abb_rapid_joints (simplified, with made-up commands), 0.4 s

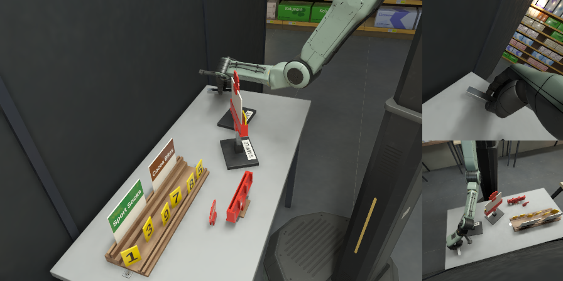R joints -10 20 63 -46 -58 84, 728 -12 68, 27 -5 -96, 56 -81 20, 12, tips 19 39 149, 31 70 150, 8 71 150, -14 51 68. Torso joints 734. Base. Camera -335 878 843, 63 -48 -62, -64 -77 -6
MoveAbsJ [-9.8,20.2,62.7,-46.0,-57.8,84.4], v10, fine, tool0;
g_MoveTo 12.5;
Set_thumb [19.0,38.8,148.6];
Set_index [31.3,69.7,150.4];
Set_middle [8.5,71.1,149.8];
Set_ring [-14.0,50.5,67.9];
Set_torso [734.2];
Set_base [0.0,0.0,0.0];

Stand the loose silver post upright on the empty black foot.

MoveAbsJ [-9.8,12.7,70.4,-53.4,-47.2,76.1], v80, fine, tool0;
g_MoveTo 0.2;
Set_thumb [22.8,67.9,137.5];
Set_index [28.1,54.9,144.8];
Set_middle [7.3,58.8,144.0];
Set_ring [-13.9,51.0,67.5];
Set_base [-0.1,0.0,0.0];
